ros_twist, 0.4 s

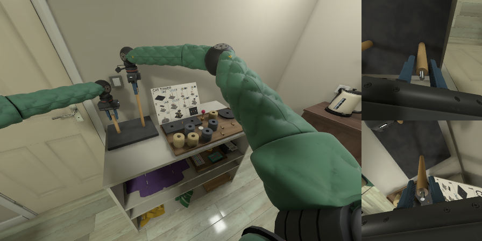R 963 -51 1169, 0 0 -100, 97 -23 0, 30. L 949 128 1014, 0 0 -100, 11 99 0, 30. Base. Head -22 34. Camera 150 -32 1466, 76 -31 -57, -38 -93 1

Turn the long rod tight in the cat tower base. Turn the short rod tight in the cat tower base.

right_twist: {linear: {x: 0.000, y: -0.002, z: 0.002}, angular: {x: 0.00, y: 0.00, z: 0.06}}
right_gripper: {position: 0.000}
left_twist: {linear: {x: 0.000, y: 0.001, z: 0.000}, angular: {x: 0.00, y: 0.00, z: 0.06}}
left_gripper: {position: 0.000}
cmd_vel: {linear: {x: 0.000, y: 0.000}, angular: {z: 0.000}}
head: {pan: 0.00, tilt: 0.00}
